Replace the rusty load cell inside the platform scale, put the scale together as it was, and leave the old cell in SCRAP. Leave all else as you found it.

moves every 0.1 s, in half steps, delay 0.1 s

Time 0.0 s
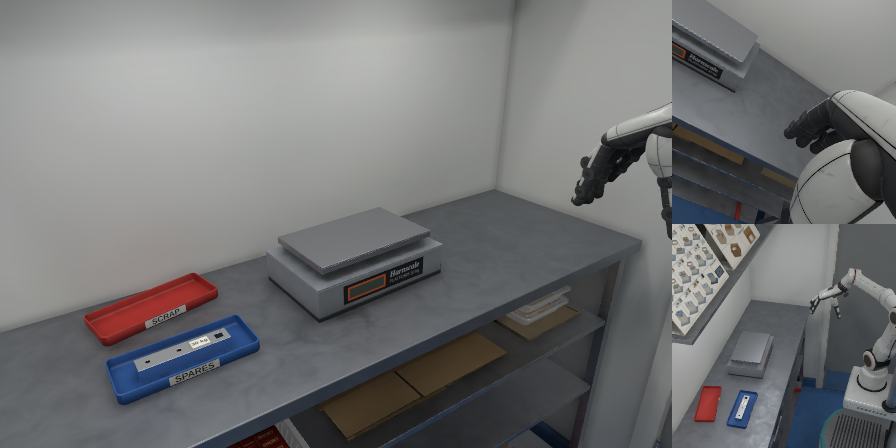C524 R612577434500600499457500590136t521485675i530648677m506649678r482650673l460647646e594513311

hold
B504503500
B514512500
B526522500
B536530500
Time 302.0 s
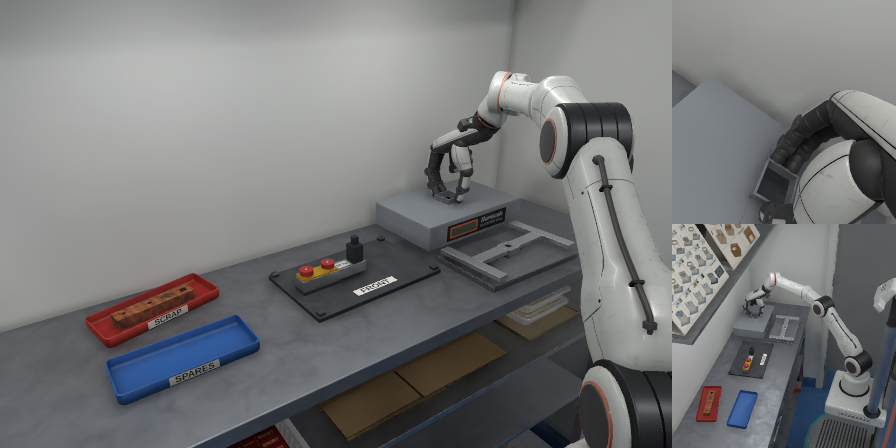C524 R566607545500600500446500584044t521533676i534598678m509599678r486559581l469559573e583543417

R494434492
R489438486
R473440470
R456440453500498500500
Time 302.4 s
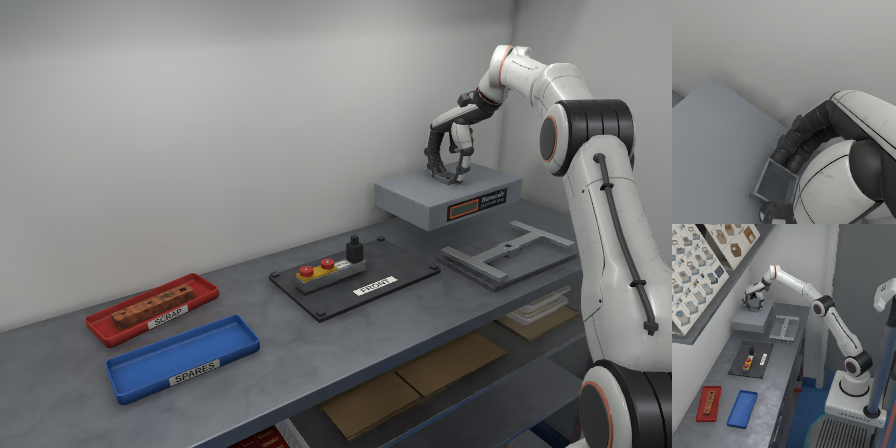C524 R564594543500600500446500584044t521533676i534598678m509599678r486560579l469559572e582542416

R439454436
R432474427
R425484419
R425488419499498499500
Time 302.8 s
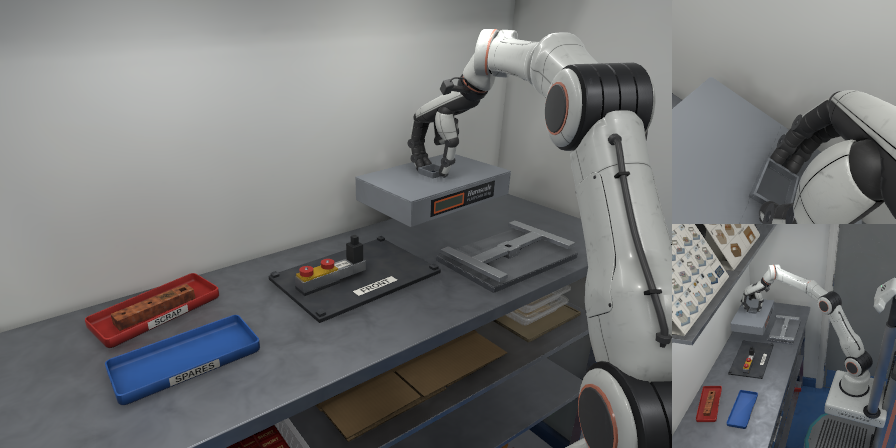C524 R551586530500600501445500584044t521533676i534598678m509599678r486560579l469559572e578529403

R425490422
R426490424
R428490422499498501500
R426490421
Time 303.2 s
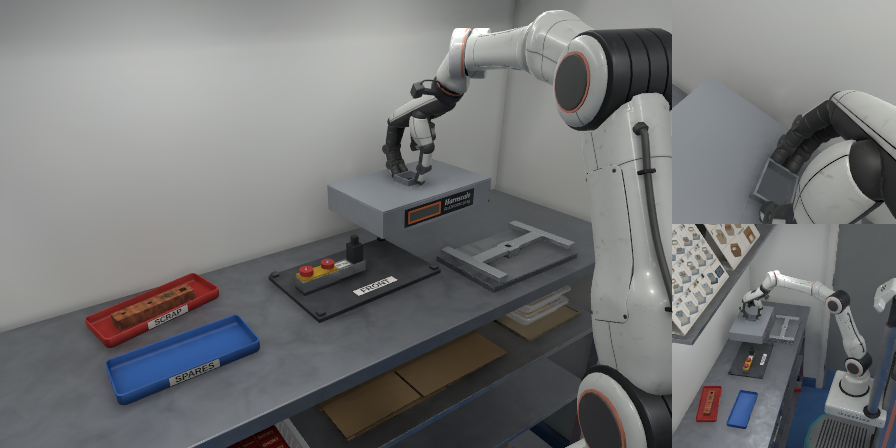C524 R534585513501600501445500583044t521533676i534598678m509599678r486560579l469559572e573519387

R428490422
R429490424
R431490425497498500500
R435490429
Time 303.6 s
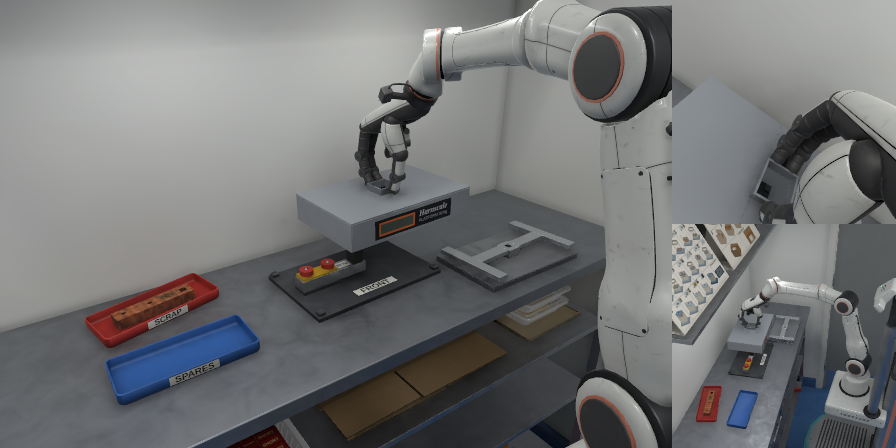C524 R518584496501600501444500583044t521533676i534598678m509599678r486560579l469559572e571514373

R446494444499498501500
R460498458
R469504466
R474510469
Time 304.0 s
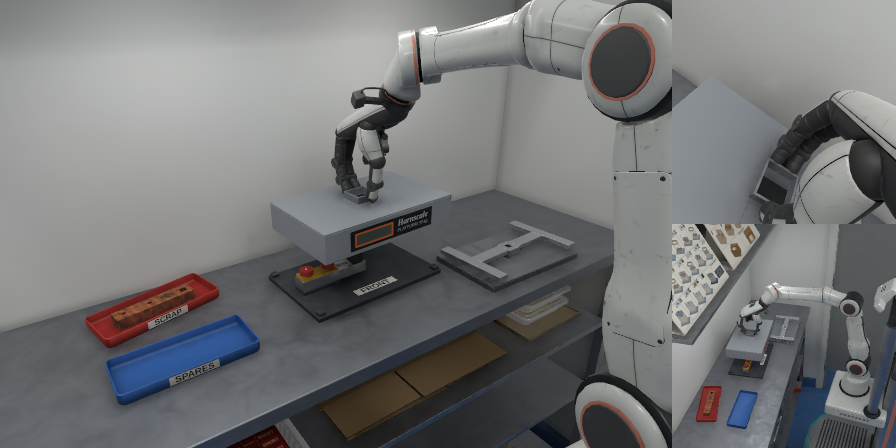C524 R507584485501600500443500582044t521533676i534598678m509599678r486560579l469559572e571512366

R484524482
R496536493499498501500
R503544500
R504546499
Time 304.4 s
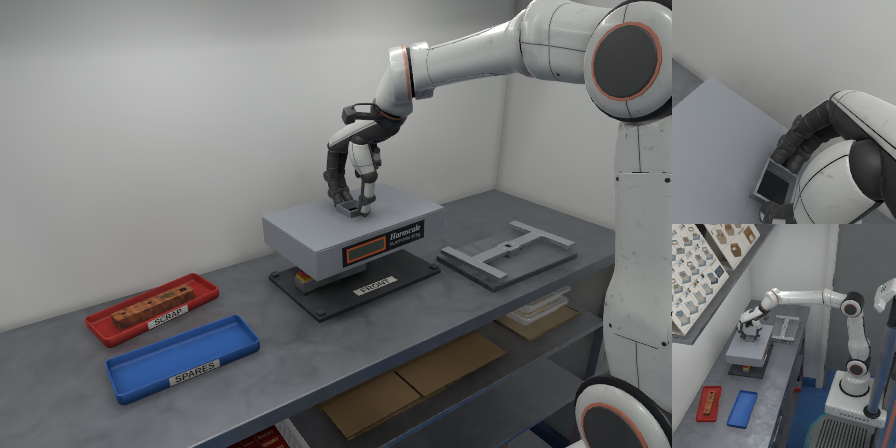C524 R504589482500600500443500582044t521533676i534598678m509599678r486560579l469559572e570511364

R503546497500500500500
R501544499
R501544499
R501536499
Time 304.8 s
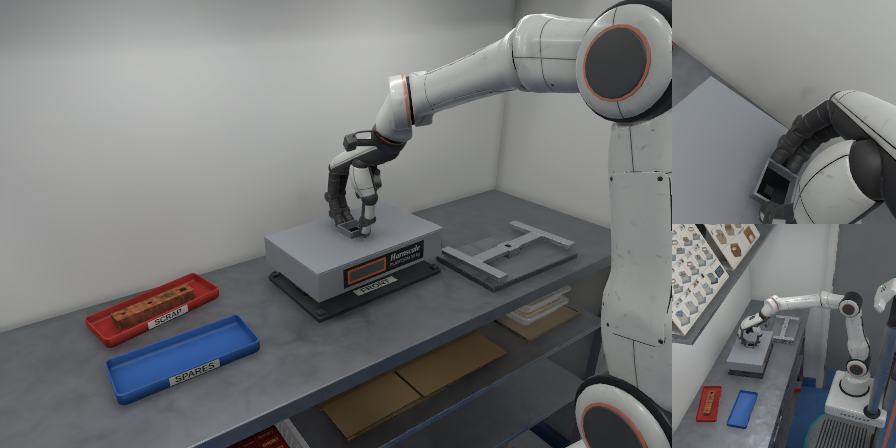C524 R504601482500600499443501582044t521533676i534598678m509599678r486560579l469559572e570512366

R501520499
hold
R503496497
hold
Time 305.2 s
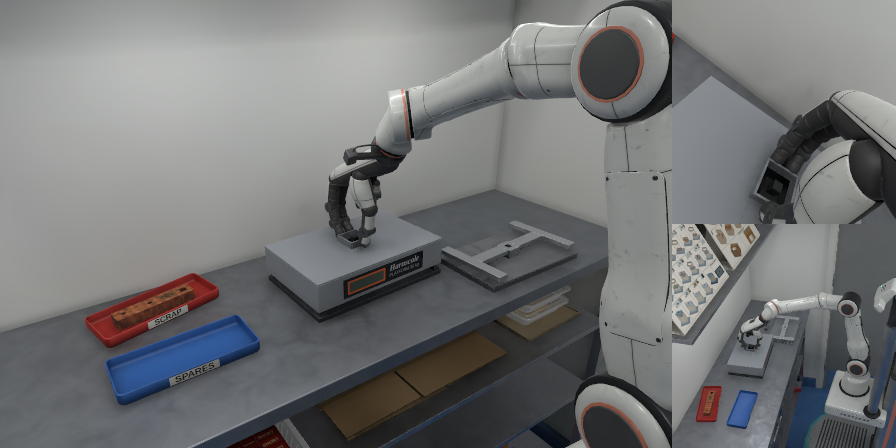C524 R504606482500600499443500582044t521533676i534598678m509599678r486560579l469559572e569512367

R503496500
R503496500500502500500
R504498499
R503502497501502501500
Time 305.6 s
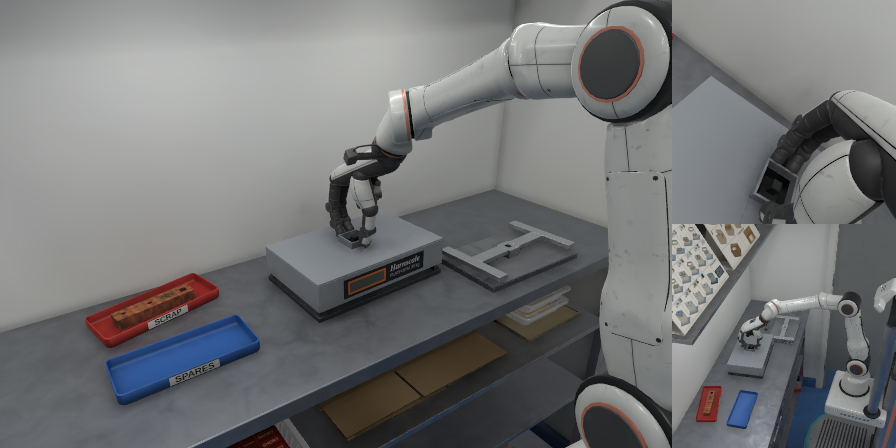C524 R505606482500600499443501582044t521533676i534598678m509599678r486560579l469559572e569512367

R503502497
R503502497
R501500499
R501500499
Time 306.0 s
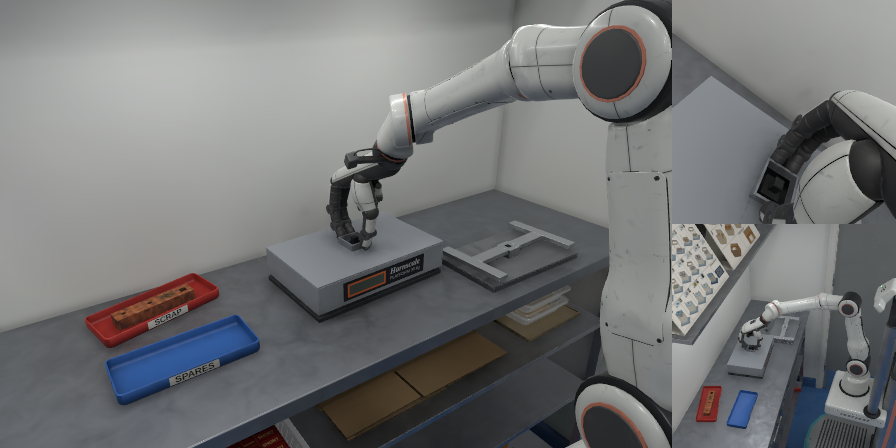C524 R505607482500600500444500583044t521533676i534598678m509599678r486560579l469559572e569512367

R501500499
hold
R501500499
R501500499
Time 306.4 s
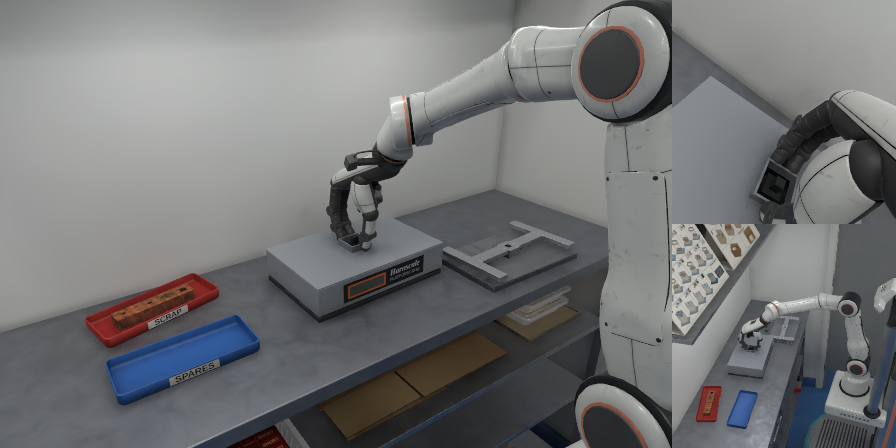C524 R505608482500600500444500583044t521533676i534598678m509599678r486560579l469559572e569512367

R501500499
R501500499
hold
R503498497
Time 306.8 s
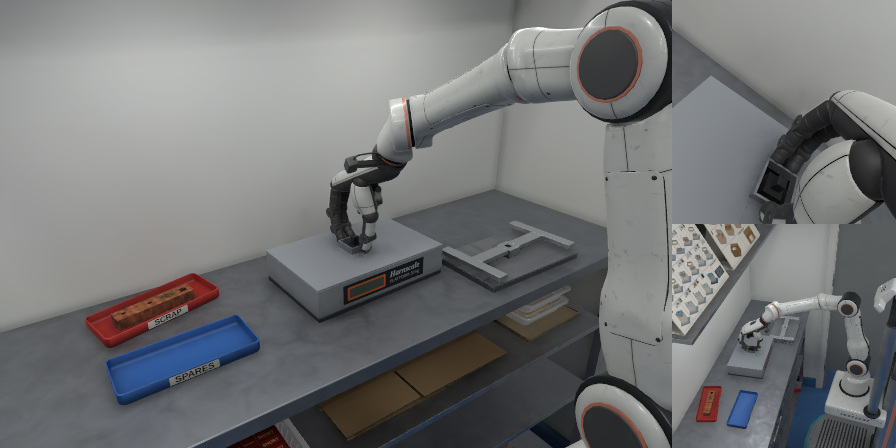C524 R505609482500600500444500583044t521533676i534598678m509599678r486560579l469559572e569512368

R503500497
R501502499
R501504499
R501496499
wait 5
R501498499t501514497i499492498m500494498
Rt500501500i500499500m500499500
Rt500499500i500501500m500501500
Rt500499500i500502500m500502500
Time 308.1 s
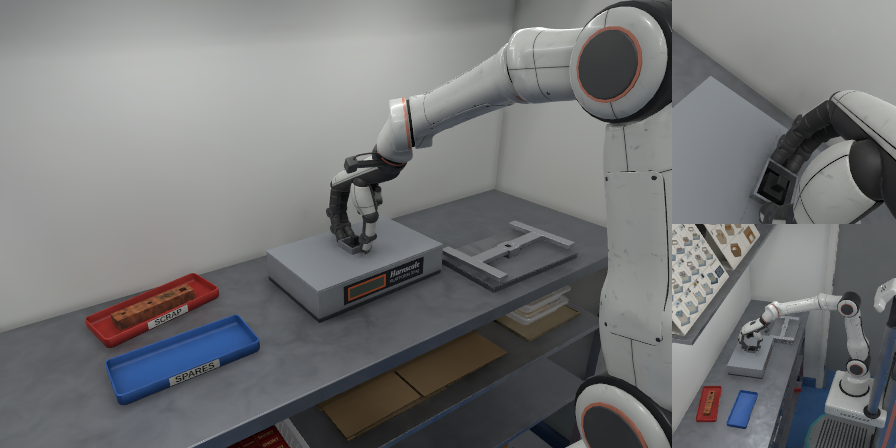C524 R505609482500600500444500583047t520531677i534599678m509600678r486560579l469559572e569512368

Rt500499500i500502500m500502500
Rt500498500i500502500m500502500
Rt501492500i500508500m500507500r500498503l500499502
Rt501491500m500507500r500497509l501497508
Rt501495500r500498508l500499506
Rm500502500l500499503
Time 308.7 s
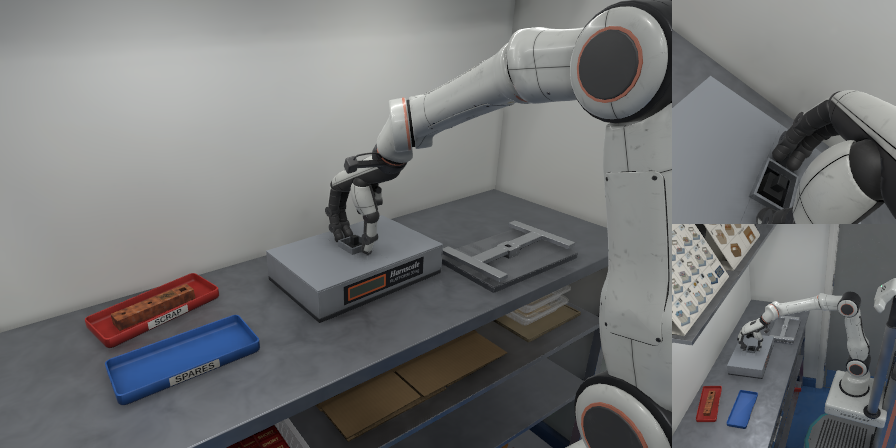C524 R505609482500600500444500583062t521524677i534607678m509607678r486558583l469557575e569512368

Rt500501500r500500503l500500502
Rr500500503l501500502
Rr500500503l501500502
Rr500500503l500500502
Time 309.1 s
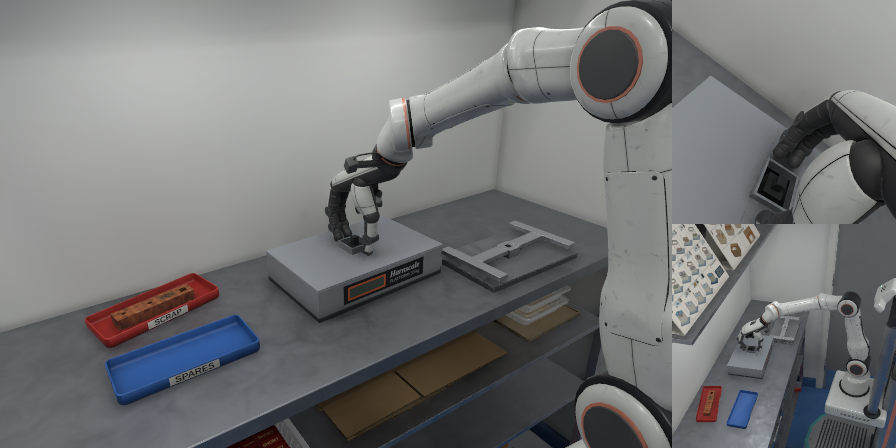C524 R505609482500600500444500583064t521523677i534609678m509609678r486557590l469557580e569512368

R501490499r500500503l500500502
R501470499l500500502
R503456497
R503454497l501499501
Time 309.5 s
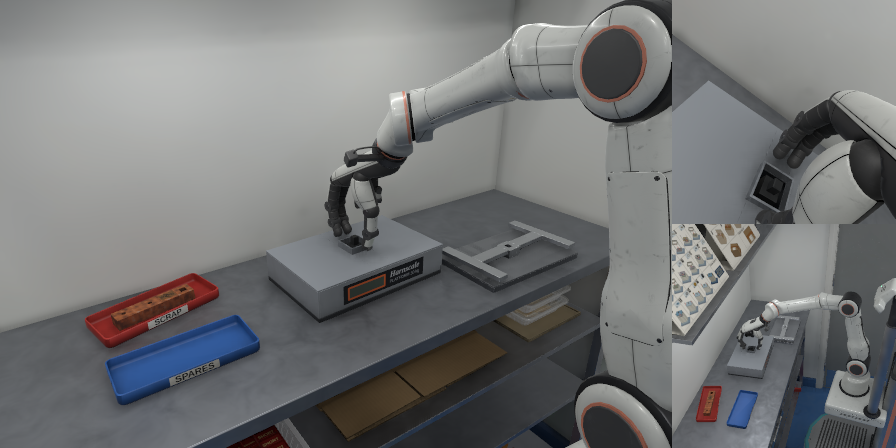C524 R505605482499600500444500583064t521523677i534609678m509609678r486557593l469557583e569512367

R513458501t500505500i500494500m500495500l501499502
R535472507
R564490513t500505500i500494500m500495500
R588504517t500504500m500496500
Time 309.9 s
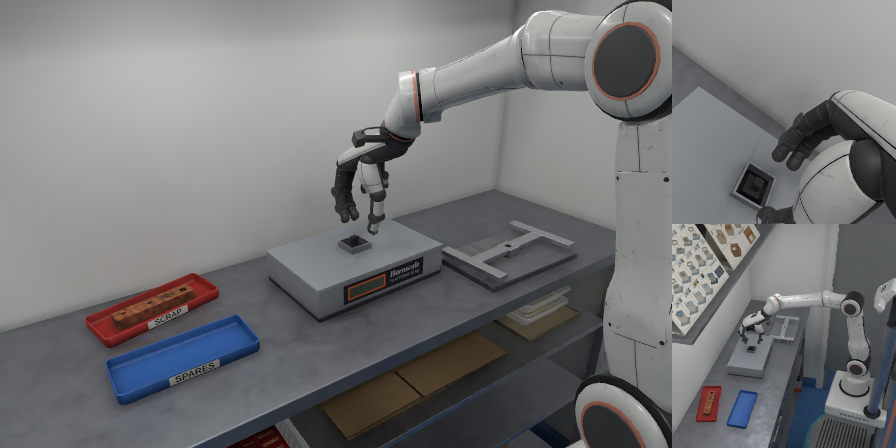C524 R510598483500600500444500583055t521528677i534603678m509605678r486557594l470556585e571511365

R599512520t500499500m500499500
R603516521t500505499i500496499m500497499r500500499l500500499
R599516520t500501500i500499500m500499500r499500500l501500500
R602518520499502499500t500505500i500498500m500498500l500500499
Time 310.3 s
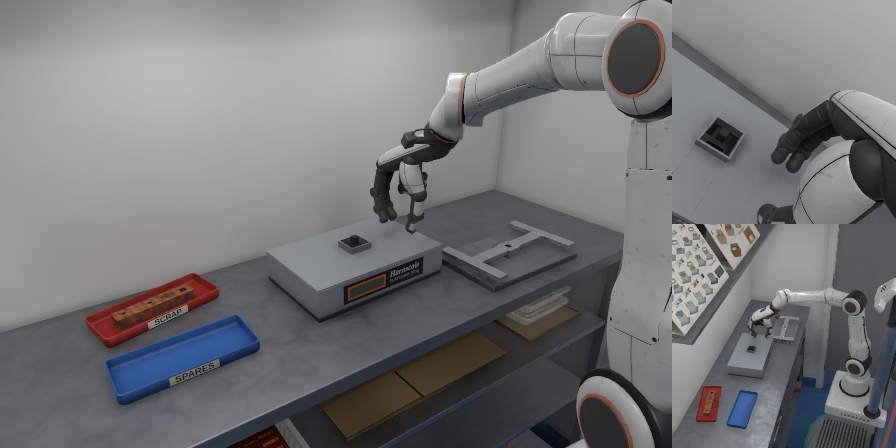C524 R531601487499600500444499583048t522531676i534600678m509601677r486557593l470556584e574511364

R602518520t501512498i499495499m500494499r500500497l500500497
R605518520t500500501i500501500m500501500r500500501l500500501
R602518520t499496500m500502500r500500501l500500501
R600516521500502497500t499493501
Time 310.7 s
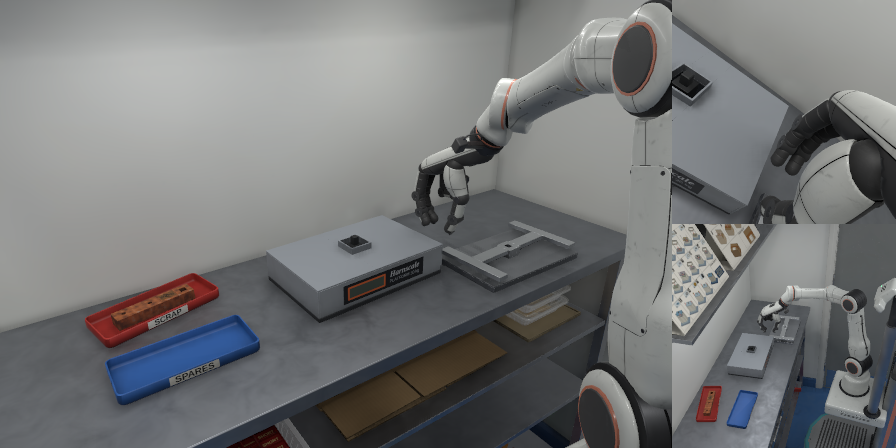C524 R550605491499600500444500583038t522538676i533597677m509598677r486557592l470556583e578512368

R603516521
R600516518l501500500
R599518520
R600516521
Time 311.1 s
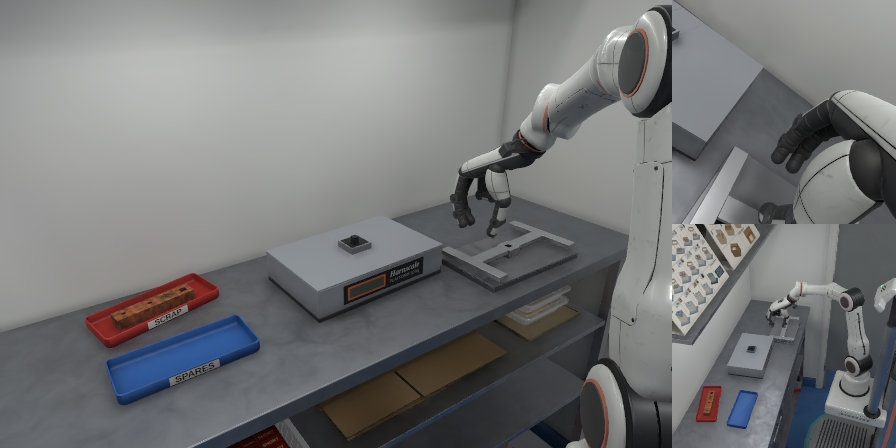C524 R575609497499600499445500583048t521531677i534601678m509601677r486557594l470556584e582513374

R591516517
R569510513
R544506507
R520502503501502499500
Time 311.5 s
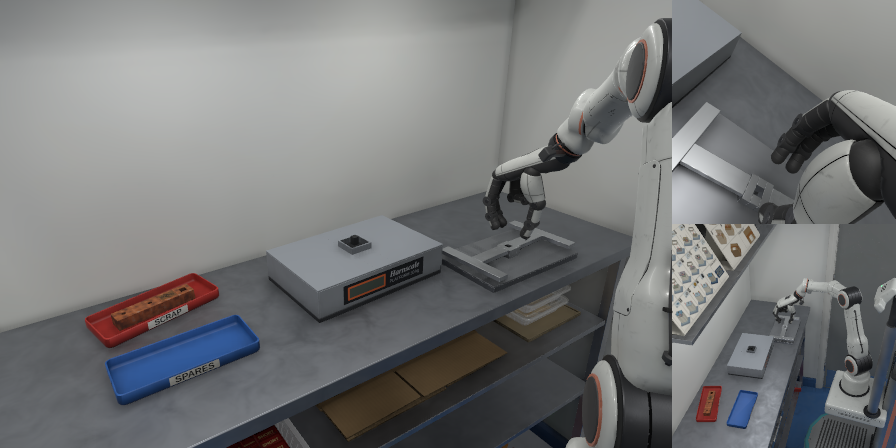C524 R593612501499600499445500583048t521531677i534601678m509601677r486557594l470556584e588516381

hold
hold
R483510489500496497500
R470528482500492497500
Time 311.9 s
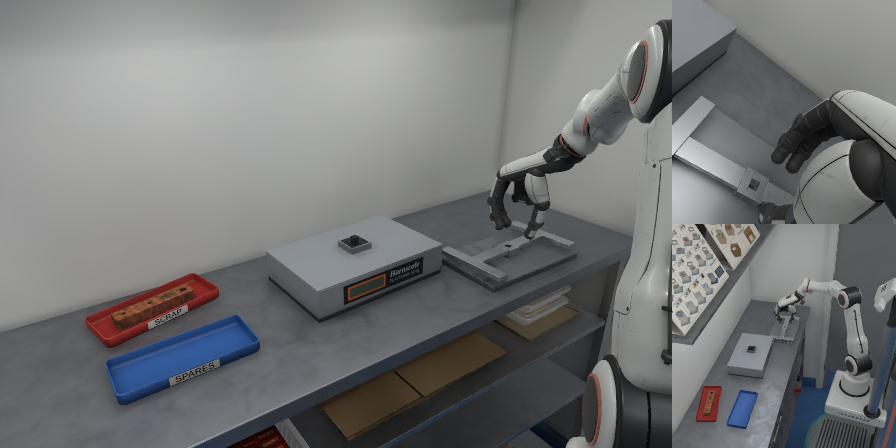C524 R594613501500600500445500584048t521531677i534601678m509601677r486557594l470556584e589517381

R476544484
R493546493
R500530497
R501510499
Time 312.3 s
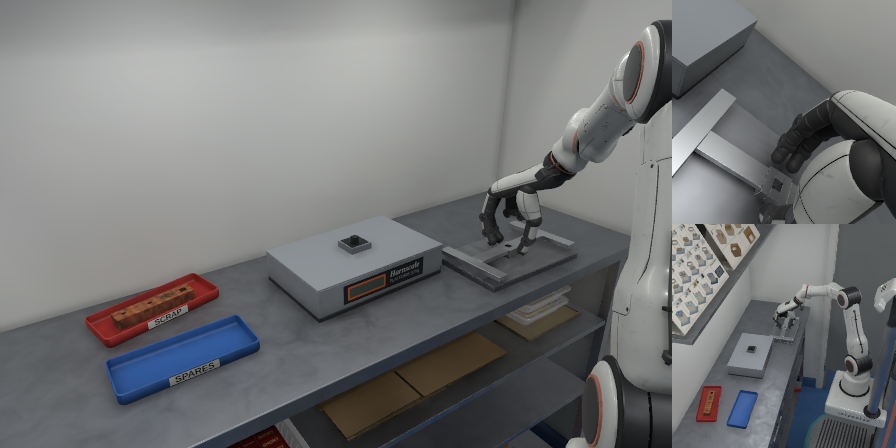C524 R590622498501600499442501582048t521531677i534601678m509601677r486557594l470556584e588517382

hold
Rt500503500i500497500m500498500
Rt500509500i500491500m500492500
R499498499t500512500i500488500m500489500
Rt500511500i500495500m500489500
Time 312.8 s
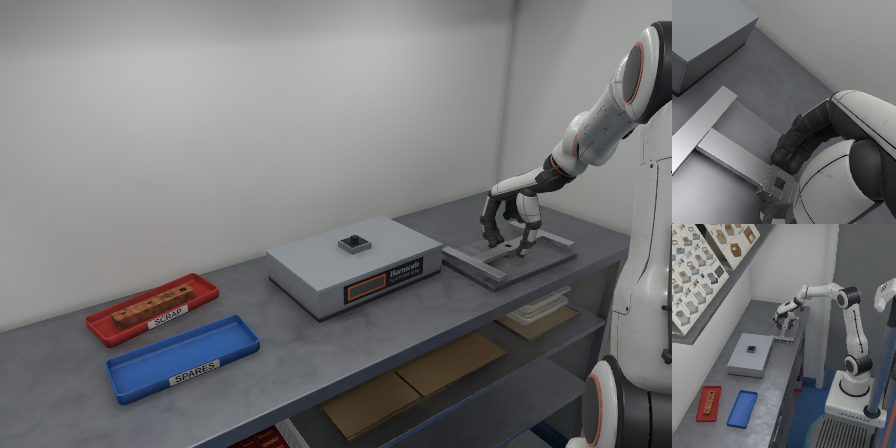C524 R590622498501600500442501582041t521535677i534597678m509598678r486557594l470556584e588517382

Rt500501499m500501500
Rt501512496i499495498m500498498r500500497l500500498
Rt503524492i498488496m500492495r500500496l501500496
Rt503529491i498486496m499488495r500500496
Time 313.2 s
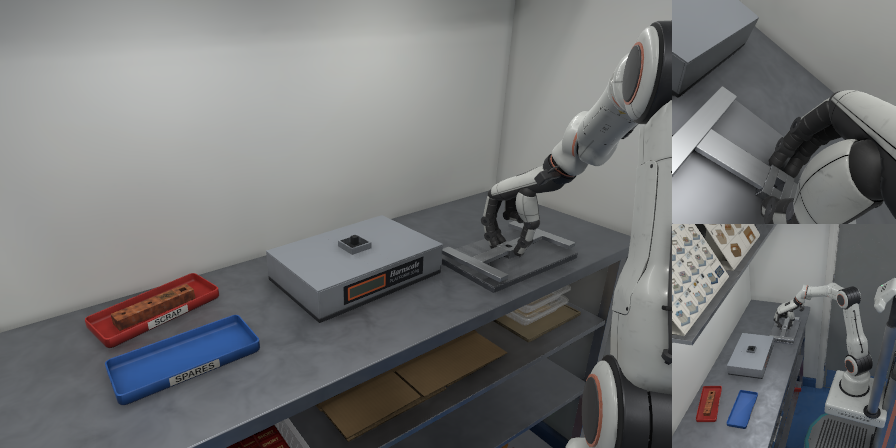C524 R590622498501600500442501582032t521539676i534593678m509594678r486557593l470556584e588517382

Rt503527491r500500496l501501496
Rt503529491i498484495m499487495r500500496l501501496
Rr500501496
Rr500501496l500501497
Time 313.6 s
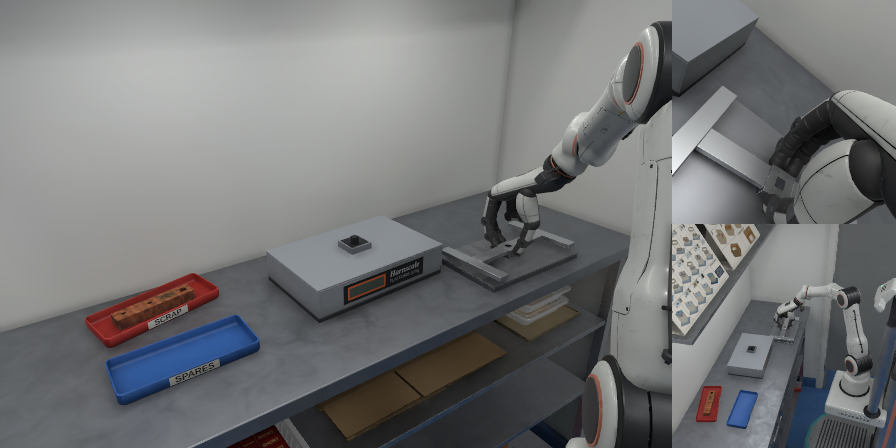C524 R590622498501600500442501582030t521541676i534592678m508593677r486557587l470557579e588517382

hold
R500494497r500501496l500501497
R499480499
R497462497r500501497l500501497
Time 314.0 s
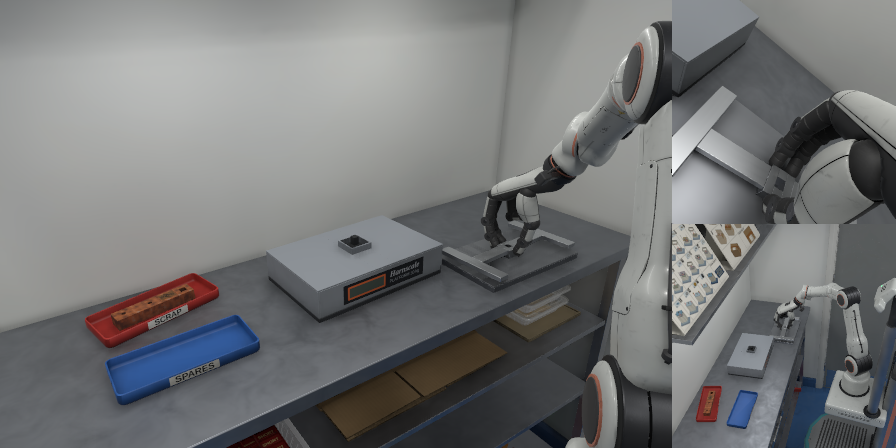C524 R590622498501600499442501582030t521541676i534592678m509593677r486558583l469558575e588517382

R490448496
R477444494r499502499l500501499
R452444489
R428448485
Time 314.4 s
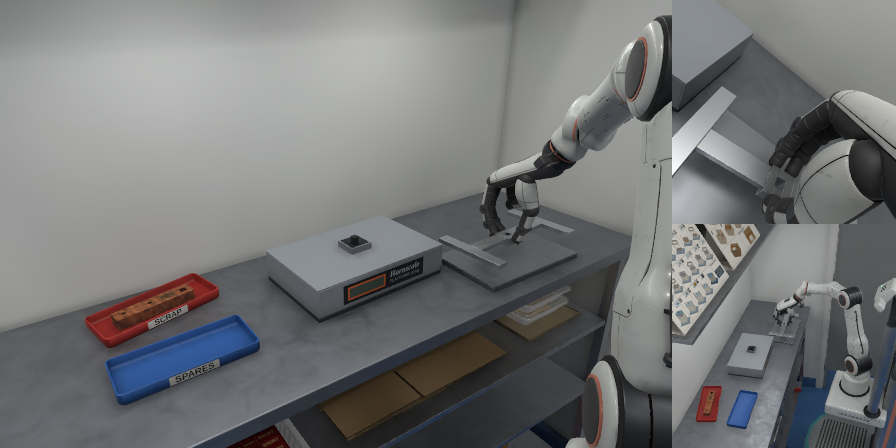C524 R589615498501600500443501582030t521541676i534592678m509593677r486559580l469559572e587516379

R409462480r500502499
R405474479
R401478478
R398480478
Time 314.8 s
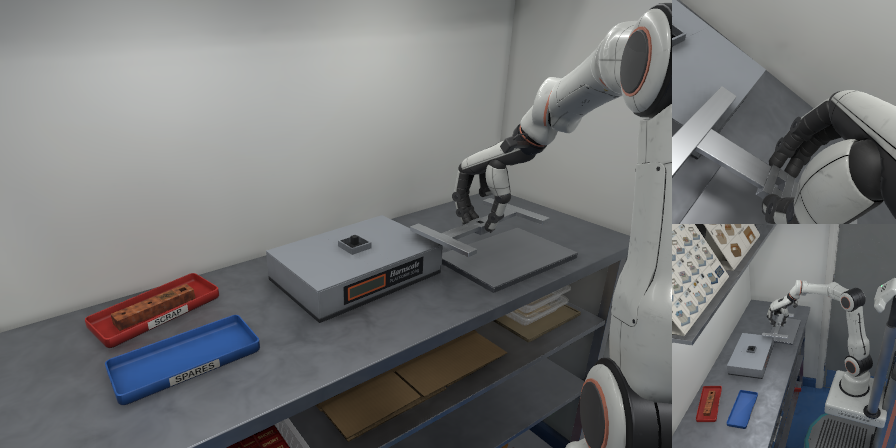C524 R570606494501600500443501582030t521541676i534592678m509593677r486561580l469559572e581513371

R398480478
R401482478
R402480479
R402480479
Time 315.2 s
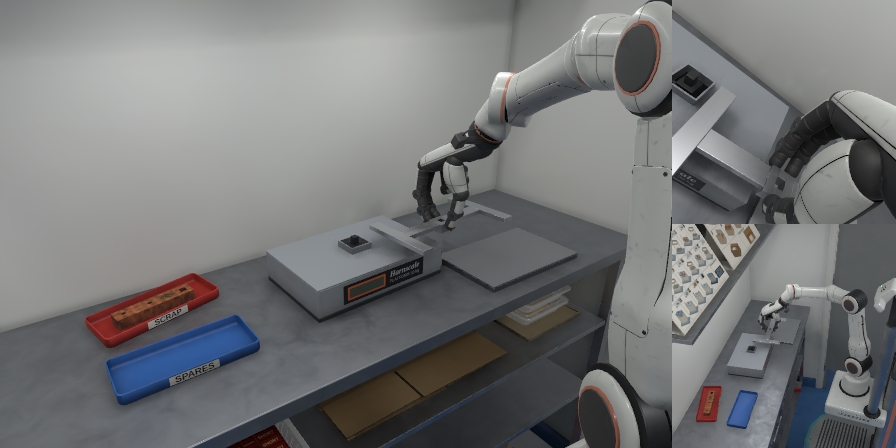C524 R550602490502600500443501582030t521541676i534592678m509593677r486561579l469559572e577511366

R402480479
R400480479500502503500
R405482479
R412484480
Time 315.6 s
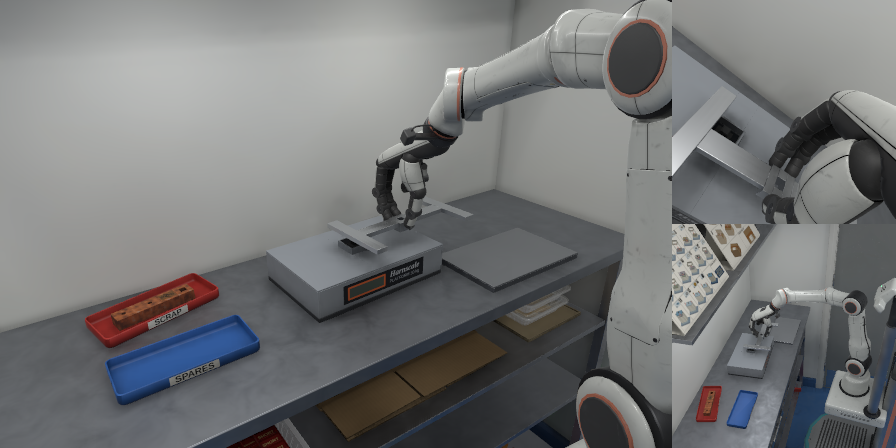C524 R526599486501600499443501582030t521541676i534592678m509593677r486561579l469559572e574511364

R428488485
R445492487
R459498490
R465504490
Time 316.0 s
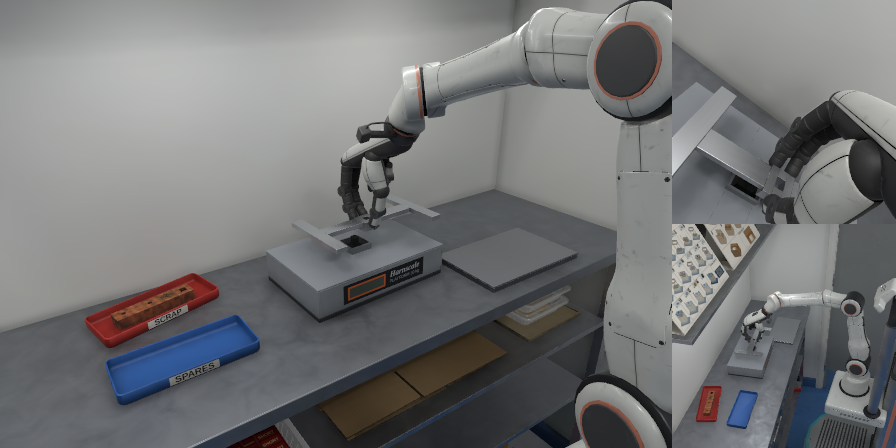C524 R509597482501600499444501583030t521541676i534592678m509593677r486561579l469559572e571511364

R479508493
R494506497
hold
hold
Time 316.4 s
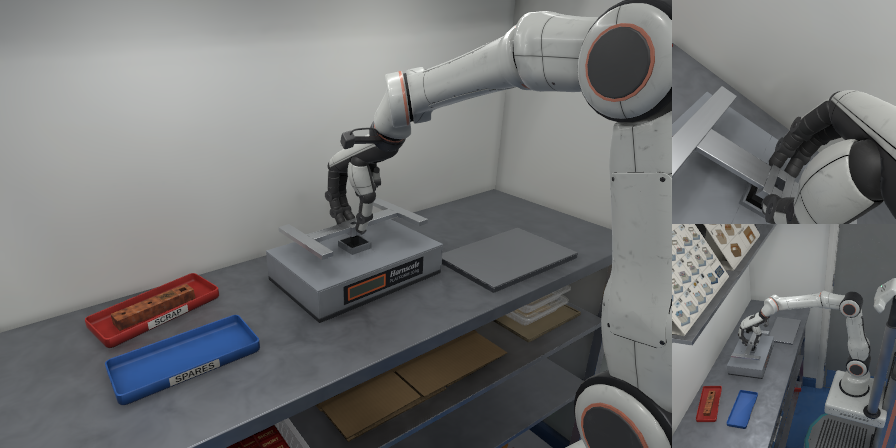C524 R504599481501600499443501582030t521541676i534592678m509593677r486561579l469559572e570512365

R503496497
hold
R501496499
hold
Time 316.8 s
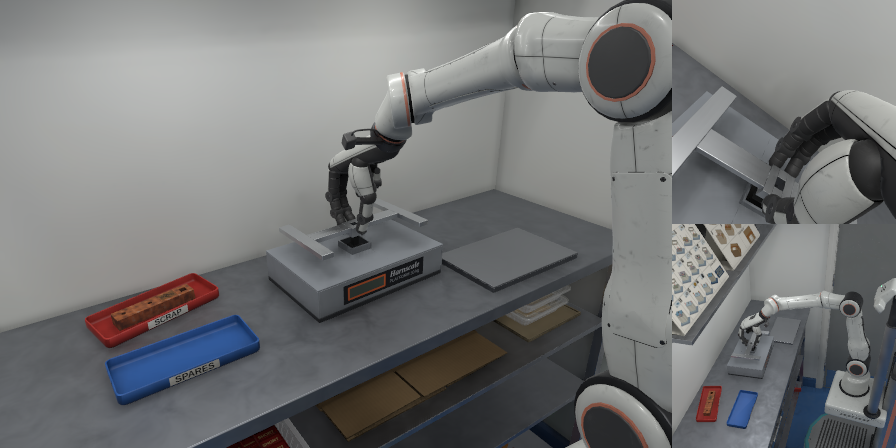C524 R504599481501600500443501582030t521541676i534592678m509593677r486561579l469559572e570512365

hold
hold
R504496499
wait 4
R503498497499502499500
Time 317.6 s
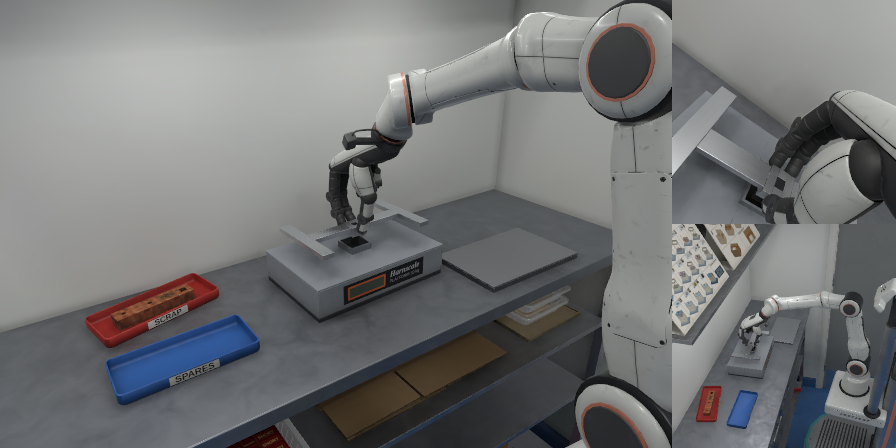C524 R504599481501600500443501582030t521541676i534592678m509593677r486561579l469559572e570512365

R501500496499504499500
R501502496
R501502499
R501500499
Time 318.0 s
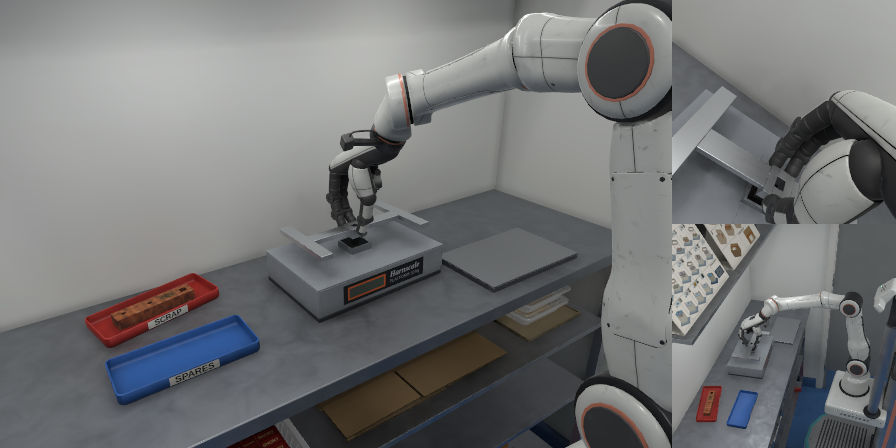C524 R504600481501600499445502583030t521541676i534592678m509593677r486561579l469559572e570512365

R501500499
hold
R501500499
hold
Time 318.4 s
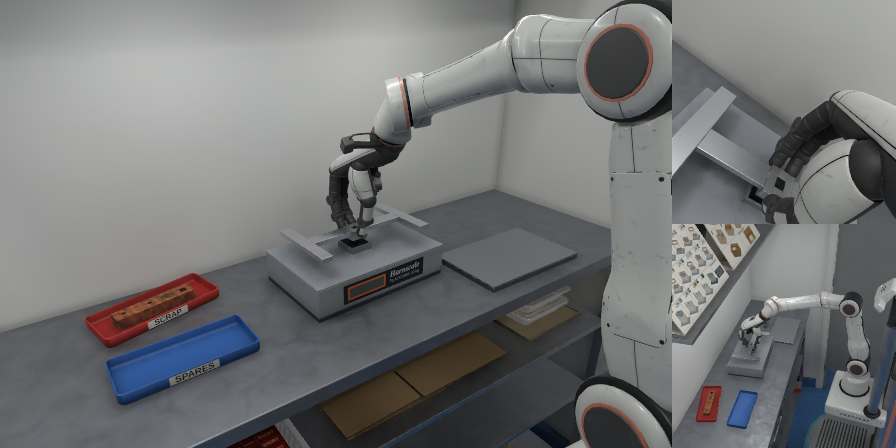C524 R505601481501600499445502583030t521541676i534592678m509593677r486561579l469559572e570512366

R501500499
R501502499
R503506497
R503506497
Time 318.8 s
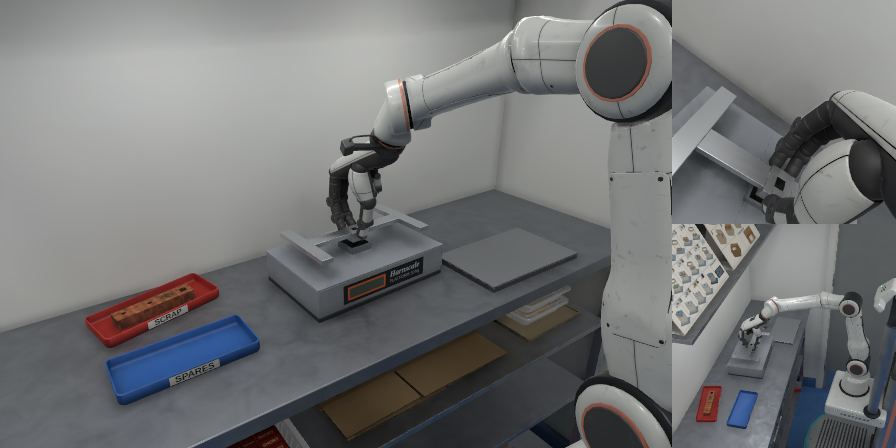C524 R504602481501600499445502583030t521541676i534592678m509593677r486561579l469559572e569512366

R501506499
R501506499
R501504499
R501502499
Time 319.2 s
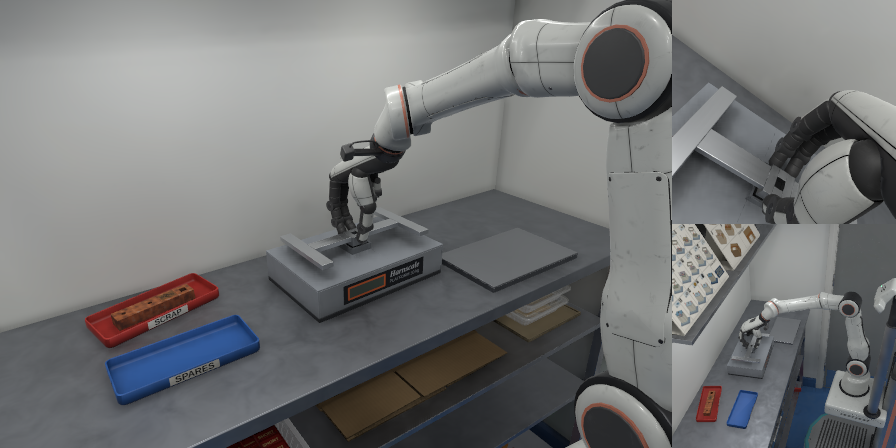C524 R504605481501600499445502583030t521541676i534592678m509593677r486561579l469559572e569512366

R501500499
R503500497
hold
R501500499
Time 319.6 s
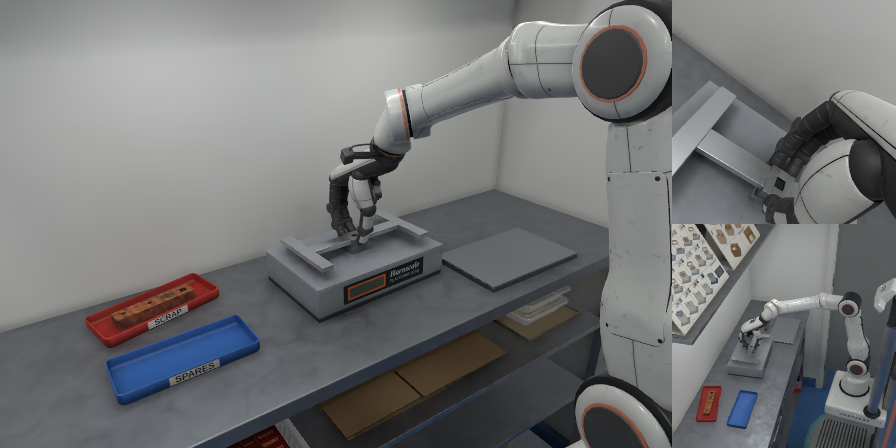C524 R504606481501600499445502583030t521541676i534592678m509593677r486561579l469559572e569512367

hold
R501500499
R501496499
hold
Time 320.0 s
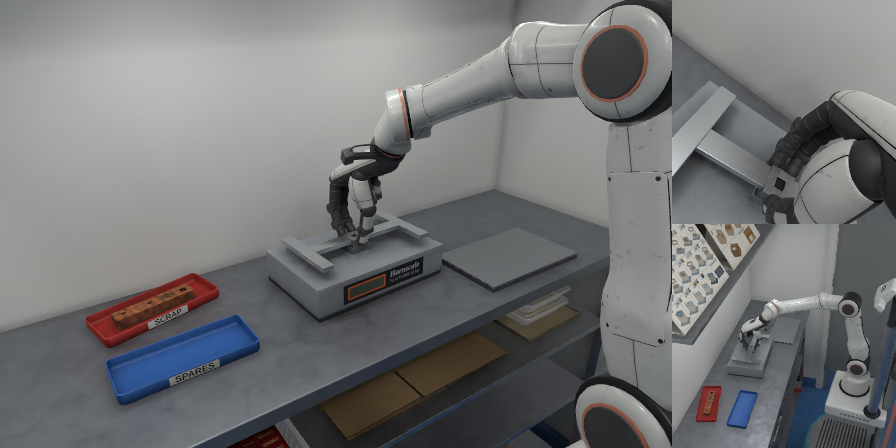C524 R504606481501600499445501583030t521541676i534592678m509593677r486561579l469559572e569512367

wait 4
R501498499t502516496i499491498m500493498
Rt500502500i500499500m500499500
Rt500499500i500501500m500501500
Rt500499500i500502500m500502500
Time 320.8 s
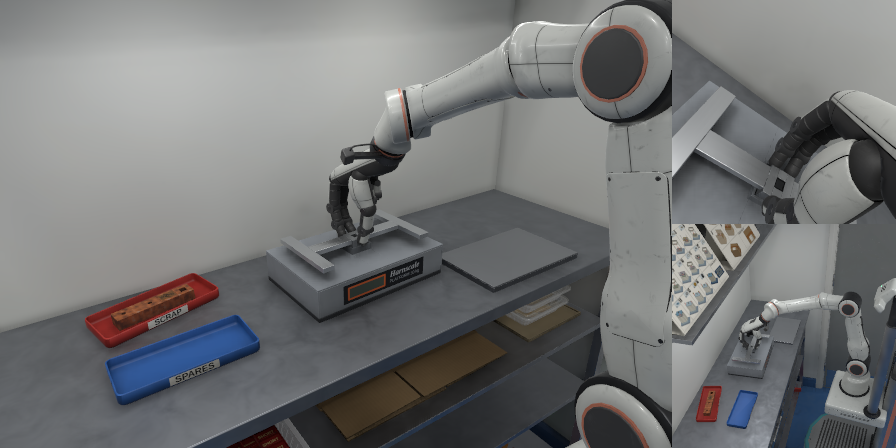C524 R504606481501600499445501583032t520539677i534592678m509593677r486561579l469559572e569512367

Rt500499500i500502500m500502500
Rt500498500i500503500m500502500
Rt501493500i500506500m500506500r500499502l500499502
Rt501494500i500506500m500505500r500500505l500499505
Rr500498506l501498505
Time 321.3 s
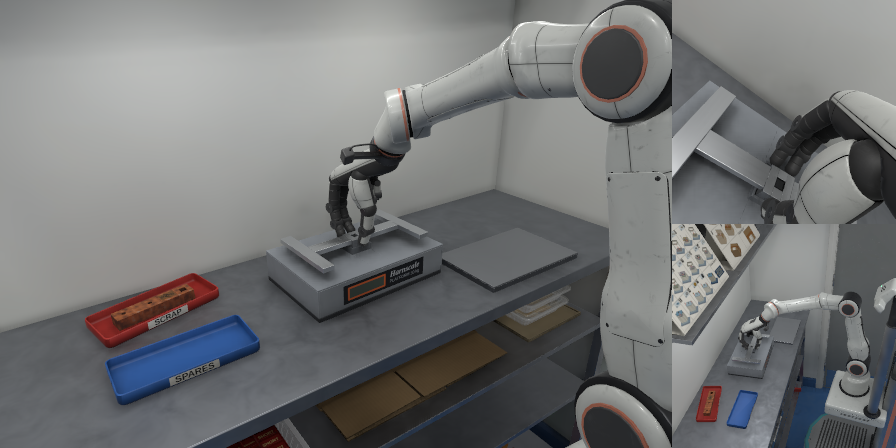C524 R504606481501600499445502583040t521536677i534597678m509597677r486561580l469559573e569512367

Rr500495506l501497508
Rr500496506l501498506
Rr500498505l501499506
R503492497l501500503
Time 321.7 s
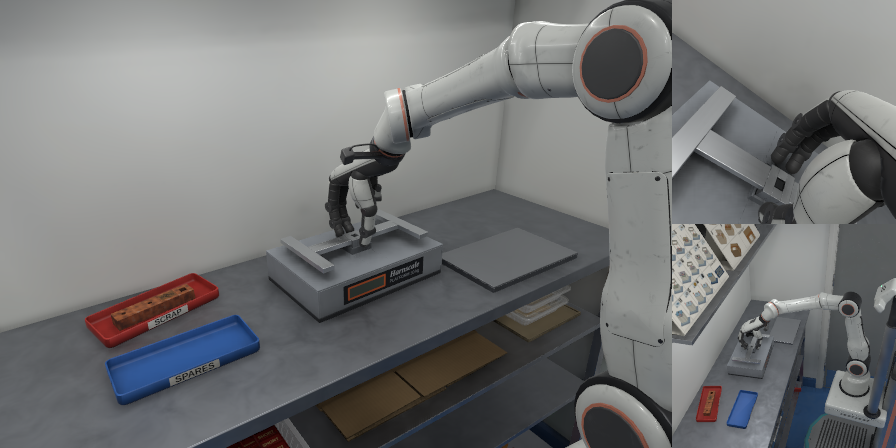C524 R504606481501600499445502583047t521532676i534601678m509601677r486556588l469556582e569512367

R503476497r500500503
R501464499r500501502
R501462499r500501502
R501472499
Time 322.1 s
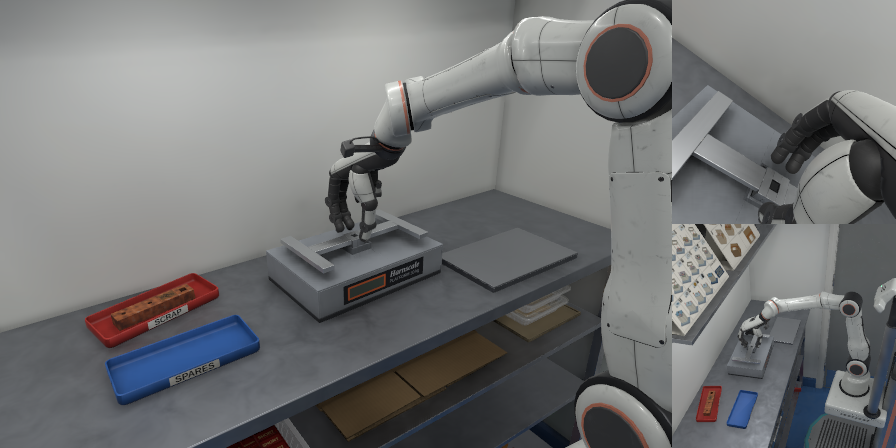C524 R505603481501600499445501583048t521532676i534601678m509601677r486556592l470556584e570512366

hold
hold
hold
hold
